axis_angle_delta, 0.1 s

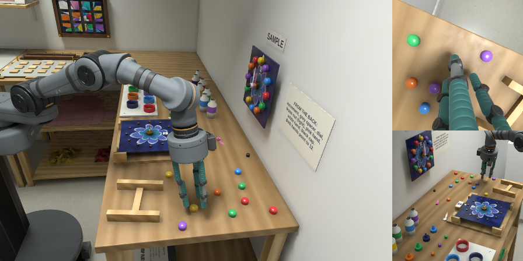R 675 -364 38, 15 -21 -97, -42 -90 12, 42. Camera 551 -884 591, 18 83 -52, 98 -17 6

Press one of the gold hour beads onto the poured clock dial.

position: 0.0 -0.1 -0.1
